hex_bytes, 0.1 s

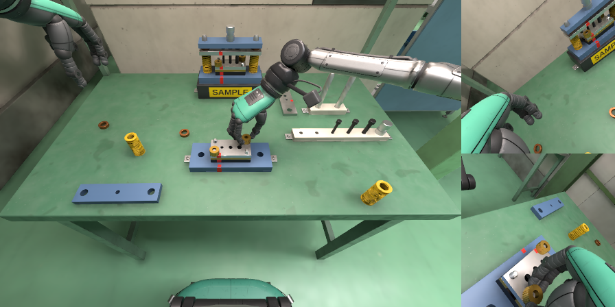R 44 386 363, -1 100 3, -95 0 -32, 17, tips 14 31 124, 24 63 126, 6 63 125, -10 41 61, -21 40 55. L -286 202 380, 0 100 -1, 0 -1 -100, 71, tips 15 -4 124, 24 -89 125, 6 -89 125, -10 -40 66, -21 -39 59. Base. Head 0 44. Camera 462, 0 79 62, 100 0 0

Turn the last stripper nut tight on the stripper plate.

7F77FA7F38077F4A1FF92800800800800800800800800800800800800800800800800800800800800800440800800800800800800800800800800800800800800800800800800800800
